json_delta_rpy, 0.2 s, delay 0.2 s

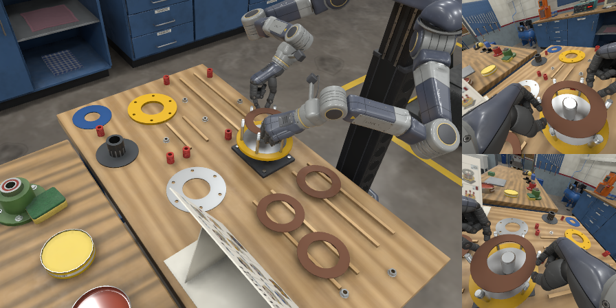R 498 -15 152, 15 33 -93, 93 -38 2, 6, tips 14 32 125, 15 62 126, 6 44 74, -10 40 66, -20 34 61. L 558 124 153, -13 -35 -93, -90 42 -3, 6, tips 14 -32 124, 15 -61 125, 6 -44 74, -10 -40 66, -19 -34 60. Base. Camera 1117 779 896, -39 -60 -70, -86 51 4

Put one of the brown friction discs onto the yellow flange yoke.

{"right": {"position": {"x": -0.4, "y": 0.1, "z": -19.7}}, "left": {"position": {"x": 0.1, "y": 0.2, "z": -19.9}, "grip": 0.05}}
